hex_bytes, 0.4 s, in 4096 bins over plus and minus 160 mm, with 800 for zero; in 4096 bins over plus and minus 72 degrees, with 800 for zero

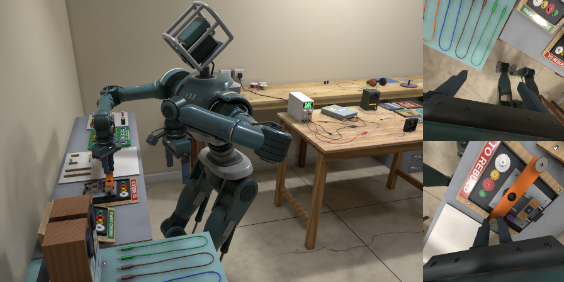R -418 679 1207, 0 100 0, -44 1 -90, 18. L -105 523 923, 0 100 0, -49 0 87, 110. Base. Camera 755, 0 41 91, 100 0 0

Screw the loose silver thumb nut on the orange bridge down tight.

8008008008008007F8B2C800800800800800800000800800800
